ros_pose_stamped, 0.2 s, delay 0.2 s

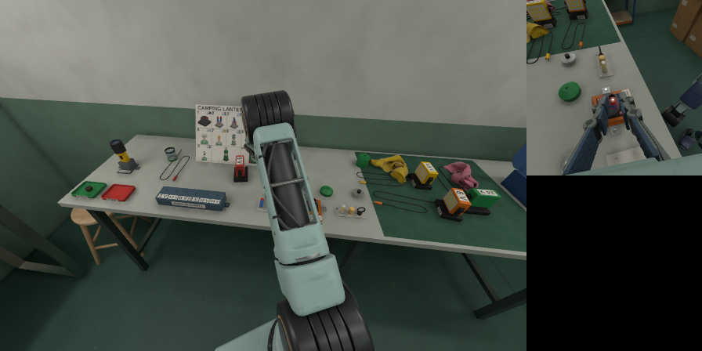R 453 -269 95, -48 -57 -66, -83 54 14, 21. Base. Camera -3 104 690, 69 -28 -66, -38 -92 0
pose: {position: {x: 0.4528, y: -0.2691, z: 0.0955}, orientation: {x: 0.461, y: -0.787, z: 0.136, w: 0.387}}
gripper: {position: 0.0209}
base: {forward: 0.0000, left: 0.0000, turn_left: 0.000}

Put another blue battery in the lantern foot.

pose: {position: {x: 0.4736, y: -0.2427, z: 0.0984}, orientation: {x: 0.674, y: -0.670, z: -0.076, w: 0.301}}
base: {forward: 0.0001, left: 0.0000, turn_left: 0.000}
